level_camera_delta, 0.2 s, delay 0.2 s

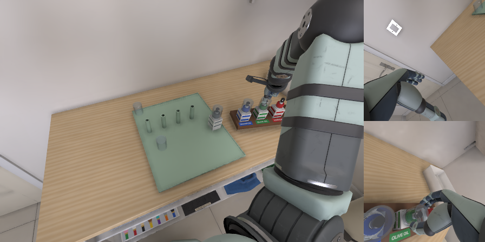R 350 471 534, 0 100 -1, 62 1 79, 41, tips 12 11 104, 20 65 105, 5 65 105, -9 36 47. L -494 395 83, 0 100 0, 54 0 -84, 81, tips 13 10 103, 18 -89 104, 3 -89 105, -11 -90 102. Base. Head -33 48. Camera 599, 0 75 66, 100 0 0

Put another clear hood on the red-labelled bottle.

R454463482501487500516t500493500i500509500m500507500r500498507 L500500499500500500500 B500500500
